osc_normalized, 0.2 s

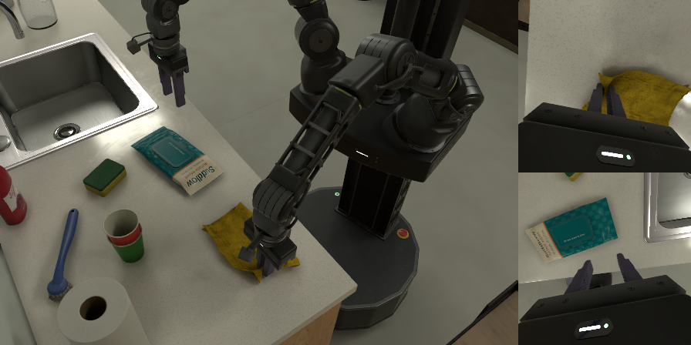R 424 -396 139, 2 -1 -100, -17 -99 1, 52. L 608 79 15, -1 -9 -100, -17 -98 9, 11. Camera 1019 411 917, -51 -43 -74, -65 76 0

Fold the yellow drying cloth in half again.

[0.000, 0.000, 0.000, 0.000, 0.000, 0.000, 0.05, -0.003, -0.015, -0.003, -0.007, 0.006, 0.002, 0.91]
